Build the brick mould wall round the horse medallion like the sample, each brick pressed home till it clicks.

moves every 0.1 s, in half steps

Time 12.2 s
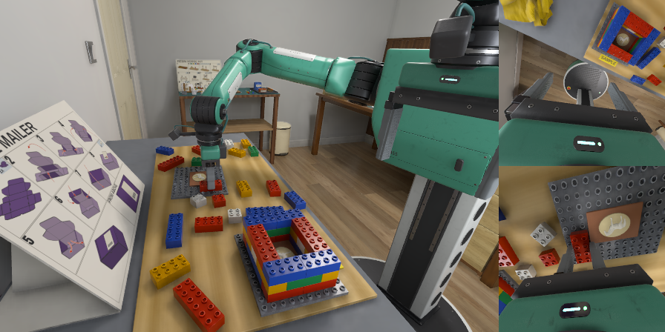C525 R473590412499600500481499598030e501505494 L558535322501600500450501586110e619497256

R502504502
R502502500
hold
hold
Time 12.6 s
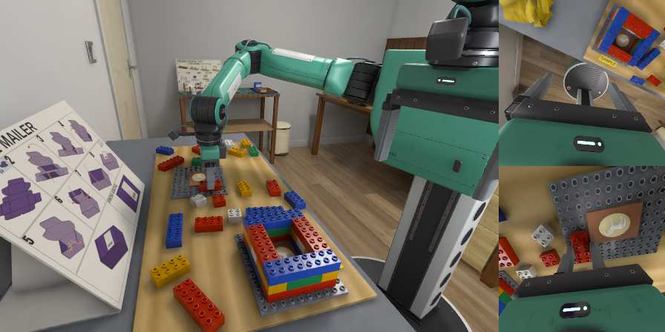C525 R473590412499600501481499598030e502505495 L558535322501600500450501586110e619497256

hold
R504502501500500500516
hold
hold
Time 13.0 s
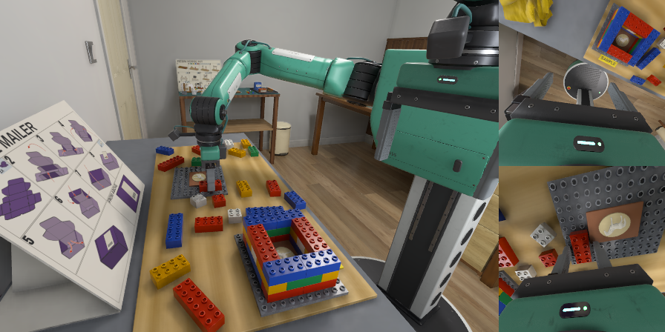C525 R473591412499600501481499598046e502505495 L558535322501600500450501586110e619497256

hold
R502496500
hold
hold
hold
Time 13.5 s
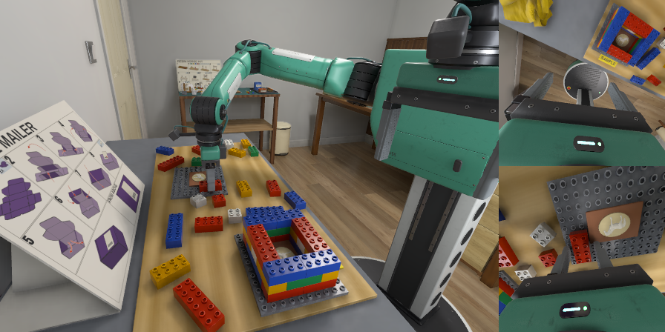C525 R473590412499600501481499598046e502505495 L558535322501600500450501586110e619497256

R502484500
R503470494
R505452472e494478477
R507444448500502500500e488468455
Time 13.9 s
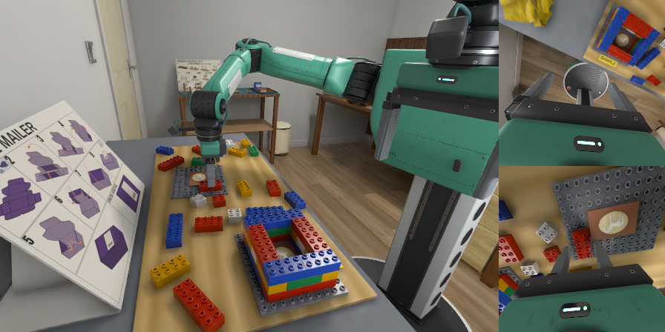C525 R474587411499600500481499598046e502503494 L558535322501600500450501586110e619497256

R510454423500504500500e480472433
R513474407500506500500e474480410
R515490399
R515496397500504500500
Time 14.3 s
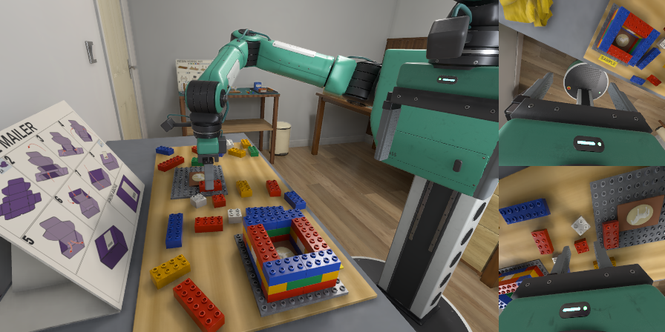C525 R475579391499600501484499599046e497498478 L558535322501600500450501586110e619497256

R514502401500504500500
R513508407500504500500
R509520428498504500500
R507532452e494514446
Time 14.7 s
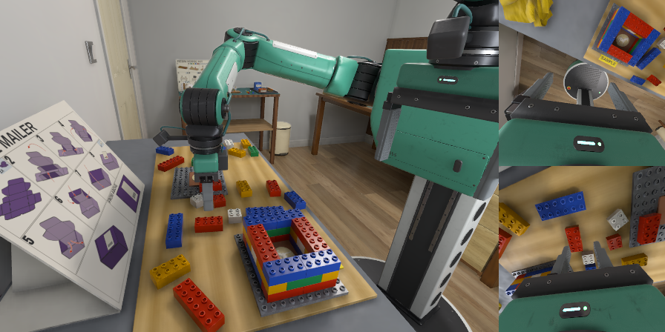C525 R477580373500600501487499599046e494499459 L558535322501600500450501586110e619496256

R504530478
R503520494
R502510502
hold
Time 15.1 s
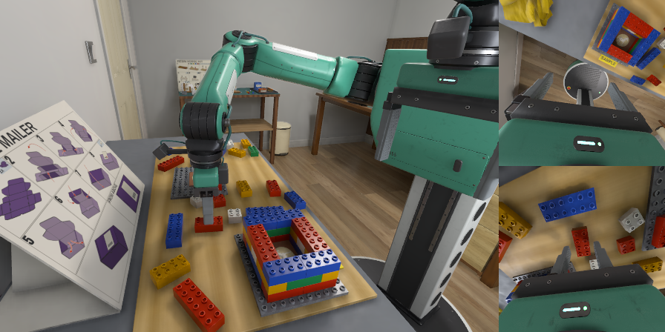C525 R478586369500600500488499599046e494501456 L558535322501600500450501586110e619496256

hold
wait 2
R502500502
hold
hold
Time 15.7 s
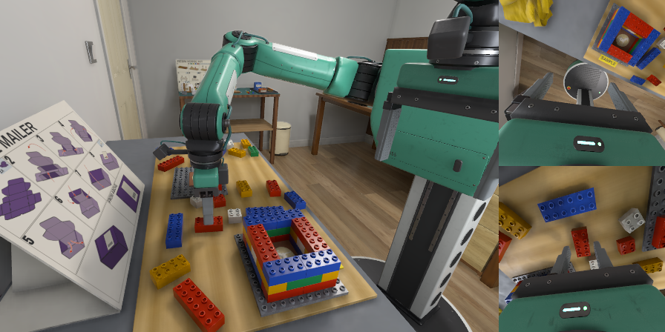C525 R478586369500600500488500599046e493501456 L558535322501600500450501586110e619496256

hold
R500514502
R500528502
R500528502
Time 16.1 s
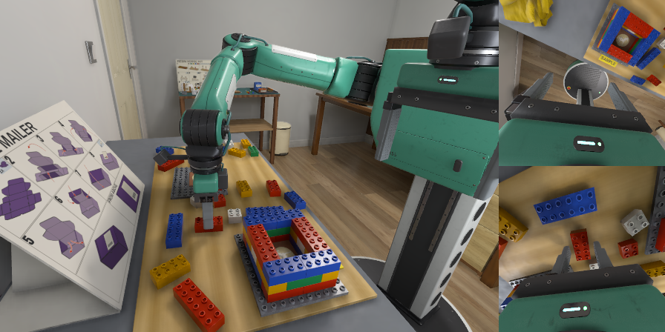C525 R478590369500600500488500599046e493502455 L558535322501600500450501586110e619496256

R502518500500502502460
R502508500500502502460
R502502500500500500460
R502500500500500500490
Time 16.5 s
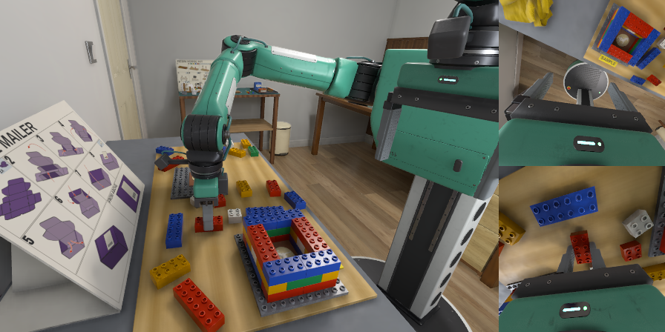C525 R478592369499600500489500599030e493504455 L558535322501600500450501586110e619496256

R502500500500500500490
R502500500500500500490
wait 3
R502486502
R501468506
R490446523500498500500
